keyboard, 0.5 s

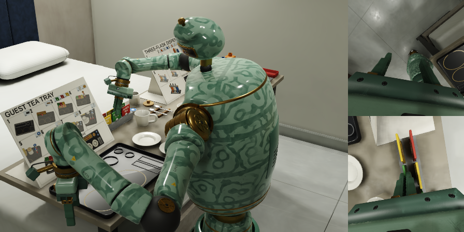R -259 833 1754, -21 92 -33, -85 0 53, 4. L -258 707 887, 0 100 0, -7 0 100, 70. Base. Camera 903, 0 44 90, 100 0 0

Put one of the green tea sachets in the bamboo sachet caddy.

R> r42 x3
